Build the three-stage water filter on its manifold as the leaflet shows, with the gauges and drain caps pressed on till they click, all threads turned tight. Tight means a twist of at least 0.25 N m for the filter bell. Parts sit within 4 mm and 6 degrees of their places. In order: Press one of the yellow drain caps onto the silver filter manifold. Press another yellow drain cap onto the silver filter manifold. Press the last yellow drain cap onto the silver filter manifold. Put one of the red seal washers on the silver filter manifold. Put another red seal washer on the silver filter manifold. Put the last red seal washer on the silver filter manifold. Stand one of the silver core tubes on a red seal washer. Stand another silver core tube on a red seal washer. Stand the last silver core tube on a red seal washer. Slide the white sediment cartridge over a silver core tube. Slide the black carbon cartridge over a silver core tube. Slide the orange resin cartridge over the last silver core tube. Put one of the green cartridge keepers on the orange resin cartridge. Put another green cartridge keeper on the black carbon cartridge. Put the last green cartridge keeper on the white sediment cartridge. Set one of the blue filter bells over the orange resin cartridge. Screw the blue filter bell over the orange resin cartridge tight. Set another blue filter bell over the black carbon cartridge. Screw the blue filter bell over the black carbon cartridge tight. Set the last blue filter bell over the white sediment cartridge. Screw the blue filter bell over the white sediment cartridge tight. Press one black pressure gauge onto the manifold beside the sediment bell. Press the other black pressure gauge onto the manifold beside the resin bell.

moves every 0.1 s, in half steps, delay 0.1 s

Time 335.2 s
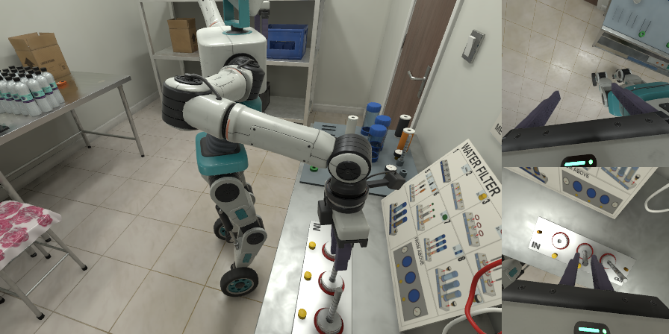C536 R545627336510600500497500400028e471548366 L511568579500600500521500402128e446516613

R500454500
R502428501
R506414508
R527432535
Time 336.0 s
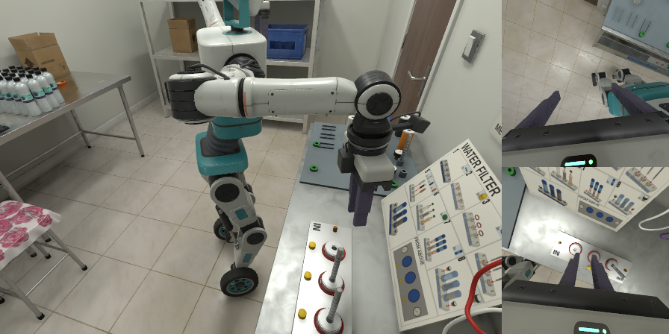C536 R556607350510599499497500400028e475545365 L511568579500600500521500402128e446516613

R565496584501498498500
R565500584501498498500
R565500582501498496500
R567500583501498496500
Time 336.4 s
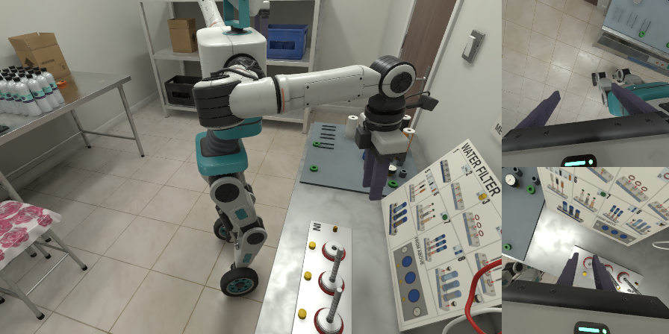C536 R570606368511599499498499400034e486547362 L511568579500600500521500402128e446516613

R565502582
R565504582501498498500
R565502582501496496500
R565502582
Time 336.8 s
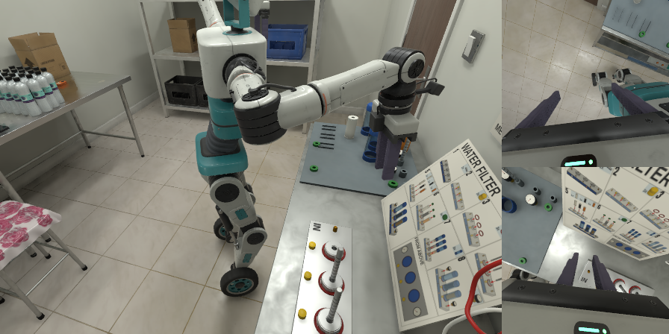C536 R585606387513599500500500400034e504554361 L511568579500600500521500402128e446516613

R565504582501498498500
R567504583501498498500e597546531
R565504582499498496500e592538542
R565502582499498496500e589532550
